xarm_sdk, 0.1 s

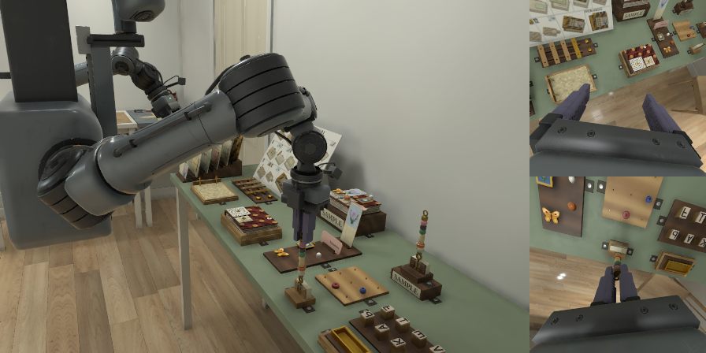R 475 -226 157, 0 0 -100, 41 -91 0, 13. L 369 385 279, 48 -33 -81, -50 -86 5, 94. Base. Camera 35 -955 572, 40 86 -31, 91 -42 2
right.set_servo_cartesian([474.8, -225.8, 157.0, 180.0, 0.2, 24.3])
right.set_gripper_position(117)
left.set_servo_cartesian([369.3, 385.5, 278.6, 176.4, -35.7, -27.9])
left.set_gripper_position(850)
base.move(0.0, 0.0, 0.0)

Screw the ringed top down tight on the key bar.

right.set_servo_cartesian([474.4, -225.5, 156.2, 180.0, 0.2, -1.7])
right.set_gripper_position(64)
left.set_servo_cartesian([369.1, 385.6, 278.8, 176.4, -35.6, -27.9])
base.move(0.1, -0.1, 0.0)
